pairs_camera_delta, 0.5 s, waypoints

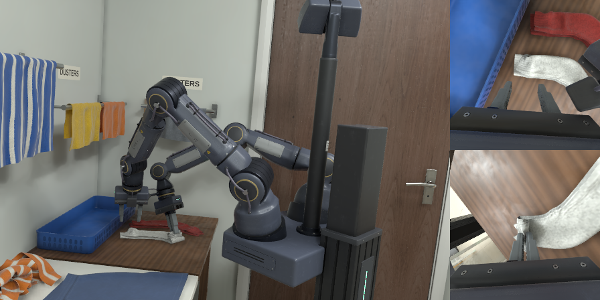R -185 296 1541, 25 96 -16, -71 29 64, 5. L -336 239 1487, -15 87 46, 97 4 24, 48. Base. Camera 552, 8 -99 -13

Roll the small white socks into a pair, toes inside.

R: position x=-3 y=+9 z=+3 rotation rx=-0.9 ry=+0.0 rz=-1.2 grip=-5 | L: position x=+0 y=+0 z=+0 rotation rx=-0.1 ry=-0.1 rz=+0.2 | base forward=+0 left=+0 turn_left=+0.0
